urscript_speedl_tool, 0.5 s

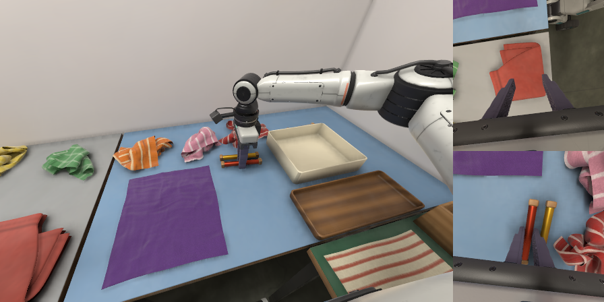R 52 413 400, 0 100 0, -12 0 99, 17. L -444 257 67, 0 100 0, 25 0 -97, 60. Base. Head -15 42. Camera 425, 0 67 74, 100 0 0

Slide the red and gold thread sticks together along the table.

speedl(in_tool([0.000, 0.000, 0.000, 0.00, 0.00, 0.00]), a=5) # right
rq_move(191) # right
speedl(in_tool([0.000, 0.000, 0.000, 0.00, 0.00, 0.00]), a=5) # left
rq_move(135) # left
set_base([0.000, 0.000, 0.000])
set_head([0.00, 0.00])
